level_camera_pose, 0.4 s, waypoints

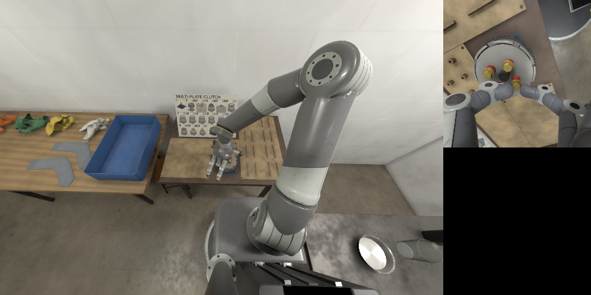R 14 762 410, 0 100 0, -49 0 -87, 8, tips 0 -17 158, 30 124 157, 0 14 161, -30 125 157. Camera 874, 0 84 55, 100 0 0
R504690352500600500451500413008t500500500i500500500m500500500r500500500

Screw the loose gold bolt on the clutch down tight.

R503690352500600500450500414000t500504498i500494505m500493497r500494505
